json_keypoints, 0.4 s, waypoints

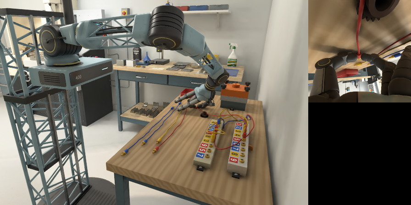R 612 423 887, -41 34 -85, -79 -59 15, 8, tips 0 -18 156, 30 124 158, 0 13 160, -30 125 157. Base. Camera 775 -762 1350, -32 88 -35, 94 34 0
{"arm": {"points": [661.1, 382.3, 988.8, 622.9, 431.1, 885.1, 600.5, 414.4, 889.3], "thumb": [0.0, -18.5, 155.9], "index": [30.3, 124.0, 157.7], "middle": [0.0, 13.1, 160.0], "ring": [-30.3, 124.7, 156.8]}, "base": [0.0, 0.0, 0.000]}

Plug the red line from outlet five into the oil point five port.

{"arm": {"points": [660.3, 381.2, 983.0, 617.7, 427.0, 880.1, 601.9, 415.2, 883.3], "thumb": [0.0, -16.8, 156.2], "index": [30.3, 122.0, 159.7], "middle": [0.0, 7.1, 157.5], "ring": [-30.3, 119.7, 160.8]}, "base": [-0.1, 0.0, 0.000]}
